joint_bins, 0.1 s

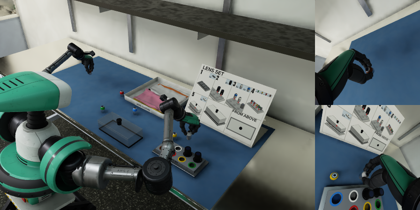R joints 106 65 -86 103 -120 80 -117, 591 -328 100, 6 -1 -100, 91 -42 6, 17, tips 15 30 124, 23 62 125, 6 63 125, -10 43 56, -22 42 50. L joints 89 56 -52 63 51 -77 28, 655 513 119, 4 3 -100, -88 -47 -5, 17, tips 15 -29 124, 23 -60 125, 6 -62 125, -10 -43 56, -22 -42 51. Torso joints 208. Base. Camera -241 -873 906, 62 55 -55, 66 -75 0

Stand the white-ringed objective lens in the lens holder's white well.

128 133 129 138 128 131 132 7 128 128 128 128 128 128 128 128 128 128 128 128 128 128 128 128 128 128 128 128 128 128 5 128 128 128 128 128 128 128 128 128 128 128 128 128 128 128 128 128 128 128
